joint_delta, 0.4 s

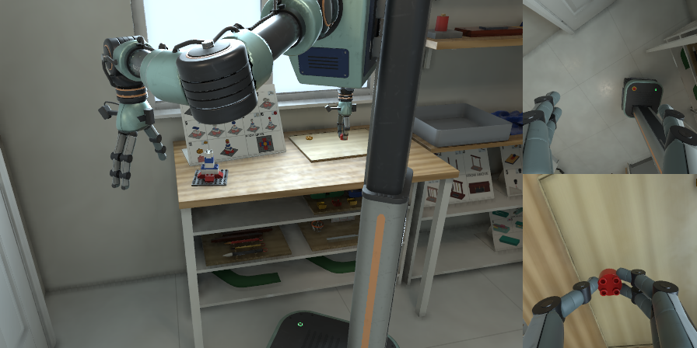R joints -54 73 70 106 -41 27, 135 -653 74, -5 10 -99, 40 -91 -11, 21, tips 0 -22 144, 12 16 146, -12 17 146. L joints -8 79 126 77 -90 125, 368 395 336, 0 0 -100, 0 -100 0, 126, tips 0 75 145, 12 -74 147, -12 -74 147. Torso joints 853. Base. Camera -182 1078 717, 34 -84 -43, -93 -37 -1

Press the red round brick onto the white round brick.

R563530644266464820485t500532484i500474488m500475488 B500500500
